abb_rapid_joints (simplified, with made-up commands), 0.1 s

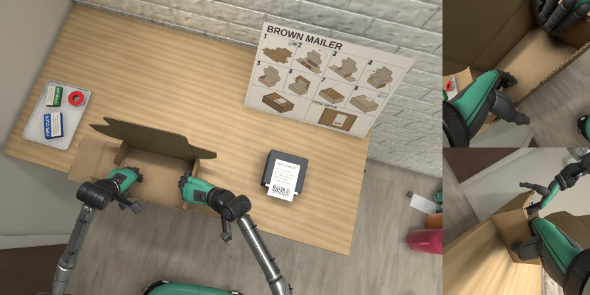R joints 63 15 -56 64 82 -51 -81, 631 43 883, 49 18 -85, -16 98 12, 3, tips 15 41 123, 20 60 124, 4 58 124, -12 57 121, -27 59 109. L joints 48 26 -23 82 35 -93 5, 576 234 882, -29 7 -95, -93 20 30, 85, tips 15 5 124, 21 -96 125, 4 -96 125, -12 -98 121, -28 -98 106. Torso joints 258. Base. Camera 504 -63 1874, 25 4 -97, 15 -99 0
T_ROB_R: MoveAbsJ [63.3,15.2,-55.9,64.1,82.2,-51.4,-80.8], v10, fine, tool0;
T_ROB_R: g_MoveTo 3.3;
T_ROB_R: Set_thumb [14.7,41.0,123.2];
T_ROB_R: Set_index [20.0,60.4,123.9];
T_ROB_R: Set_middle [3.8,58.1,123.7];
T_ROB_R: Set_ring [-12.0,56.6,121.4];
T_ROB_R: Set_little [-27.3,59.0,109.4];
T_ROB_L: MoveAbsJ [47.8,25.6,-23.0,81.9,35.0,-93.3,5.3], v10, fine, tool0;
T_ROB_L: g_MoveTo 85.5;
T_ROB_L: Set_thumb [15.1,4.6,124.5];
T_ROB_L: Set_index [21.1,-96.2,125.2];
T_ROB_L: Set_middle [4.1,-95.7,125.1];
T_ROB_L: Set_ring [-12.3,-98.2,121.3];
T_ROB_L: Set_little [-28.2,-98.3,105.6];
Set_torso [257.7];
Set_base [0.0,0.0,0.0];

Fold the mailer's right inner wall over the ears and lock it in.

T_ROB_R: MoveAbsJ [61.0,15.8,-55.0,64.8,83.3,-49.2,-85.1], v100, fine, tool0;
T_ROB_R: g_MoveTo 0.0;
T_ROB_R: Set_thumb [18.7,78.2,101.1];
T_ROB_R: Set_index [20.0,42.1,116.7];
T_ROB_R: Set_middle [4.5,48.2,118.9];
T_ROB_R: Set_ring [-12.0,54.6,120.3];
T_ROB_R: Set_little [-26.7,58.9,108.7];
T_ROB_L: MoveAbsJ [48.2,25.3,-23.4,80.4,34.9,-93.3,5.0], v60, fine, tool0;
T_ROB_L: g_MoveTo 87.8;
T_ROB_L: Set_thumb [15.3,4.2,124.7];
T_ROB_L: Set_index [21.4,-97.6,125.0];
T_ROB_L: Set_middle [4.1,-98.9,125.1];
T_ROB_L: Set_ring [-12.2,-98.3,121.3];
T_ROB_L: Set_little [-28.2,-98.5,105.7];
Set_torso [256.9];
Set_base [-0.1,0.0,0.0];
